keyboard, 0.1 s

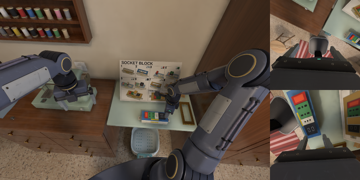R 205 673 391, 0 100 0, 30 0 95, 53. L -240 453 303, 0 100 0, 96 0 28, 110. Base. Camera 1548, 0 76 65, 100 -1 0

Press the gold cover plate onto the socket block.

R> d15 f4 w4 e7 z40
